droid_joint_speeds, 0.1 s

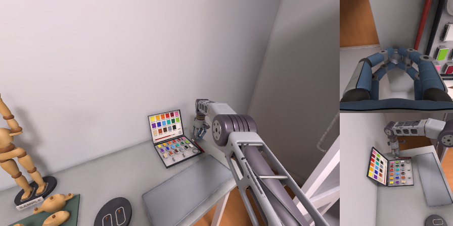R joints -18 68 35 0 77 -118, 1069 238 24, 1 0 -100, -72 70 -1, 7, tips 19 -12 145, 18 11 145, -18 9 145, -18 -10 145. Torso joints 244. Base. Head 18 24. Camera 337 219 522, 87 29 -40, 31 -95 0

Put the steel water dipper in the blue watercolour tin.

[0.00, 0.00, 0.00, 0.00, 0.00, 0.00, 1.00, 0.000, 0.000, 0.000, 0.000, 0.000, 0.000, 0.000, 0.000, 0.000, 0.000, 0.000, 0.000, 0.000, 0.000, 0.000, 0.00, 0.00, 0.00]
